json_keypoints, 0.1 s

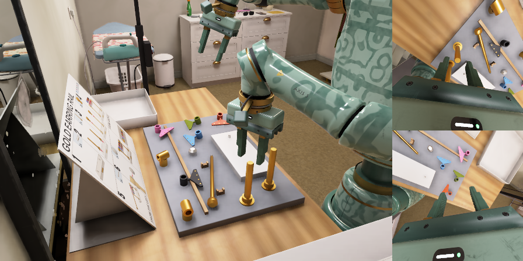R 390 -378 1131, 29 -11 -95, 60 -75 27, 55. L 442 -3 1003, 0 0 -100, 48 -88 0, 39. Base. Camera 732 465 1387, -28 -81 -51, -94 34 -2
{"right": {"points": [354.8, -364.6, 1245.0, 367.6, -349.8, 1120.9, 412.3, -406.1, 1141.3]}, "left": {"points": [442.0, -3.6, 1123.4, 455.9, -29.2, 1003.3, 427.6, 22.2, 1003.4]}, "base": [0.0, 0.0, 0.000]}

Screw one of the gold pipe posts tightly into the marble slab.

{"right": {"points": [354.9, -364.6, 1245.0, 367.7, -349.7, 1120.8, 412.3, -406.1, 1141.2]}, "left": {"points": [441.6, -3.8, 1096.9, 455.3, -29.5, 976.9, 427.1, 21.9, 977.0]}, "base": [0.1, 0.2, 0.000]}
